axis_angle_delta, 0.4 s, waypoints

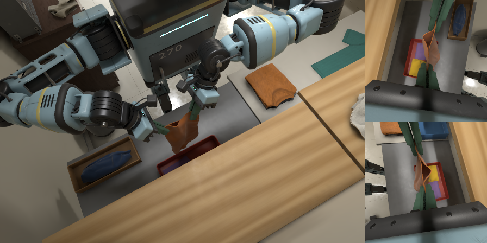R 355 -207 389, 25 50 -83, 96 -1 28, 3. L 356 -105 387, 24 -45 -86, -96 1 -28, 3. Base. Camera 610 -234 1045, -35 13 -93, 47 88 -6

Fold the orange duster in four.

right gripper: 0.3
left gripper: 3.0
base: 0.0 0.0 0.0
